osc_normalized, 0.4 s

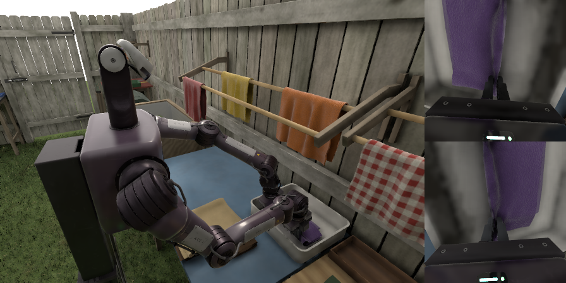R 650 -128 40, 26 3 -97, 96 9 26, 7. L 634 21 40, 26 3 -97, -96 -10 -26, 7. Base. Camera 63 -617 811, 34 83 -44, 92 -38 -1

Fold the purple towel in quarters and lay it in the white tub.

[-0.044, -0.003, 0.019, 0.000, 0.005, 0.000, 0.45, -0.045, -0.001, 0.019, 0.000, 0.000, 0.000, 0.45, 0.000, 0.000, 0.000]
